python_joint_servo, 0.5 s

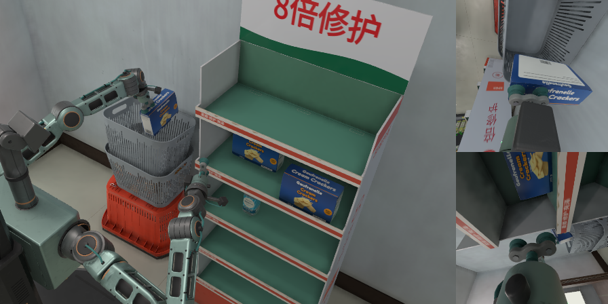R joints 113 103 111 132 36 -3 23, 445 -399 998, 92 39 0, 0 -1 -100, 40. L joints 120 -11 24 27 47 -67 63, 756 99 850, 31 -8 -95, 95 3 31, 0. Torso joints 352. Camera -457 -984 1991, 66 37 -65, 52 -85 5
right.servo_j([1.965, 1.798, 1.933, 2.306, 0.635, -0.044, 0.396])
right.gripper.move(0.040)
left.servo_j([2.091, -0.198, 0.413, 0.477, 0.813, -1.163, 1.100])
left.gripper.move(0.000)
torso.move(0.352)

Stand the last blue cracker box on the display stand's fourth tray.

right.servo_j([1.907, 1.573, 1.839, 2.382, 0.459, 0.031, 0.380])
left.servo_j([2.401, 0.013, 0.764, 1.023, 0.895, -0.898, 0.919])
